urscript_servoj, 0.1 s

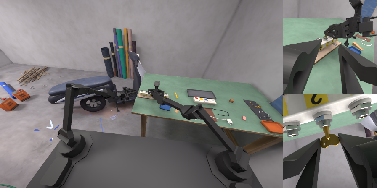R joints 47 62 39 -64 52 83, 639 -57 896, 88 -9 -46, 10 99 0, 27. L joints 20 33 105 127 58 33, 540 143 947, 45 -89 -6, -89 -45 0, 26. Camera -124 10 1514, 74 8 -66, 11 -99 0
servoj([0.8235, 1.0830, 0.6846, -1.1164, 0.9074, 1.4483]) # right
rq_move(150) # right
servoj([0.3571, 0.5714, 1.8308, 2.2092, 1.0083, 0.5685]) # left
rq_move(153) # left

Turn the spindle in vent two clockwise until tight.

servoj([0.8235, 1.0830, 0.6863, -1.1178, 0.9074, 1.4561]) # right
rq_move(96) # right
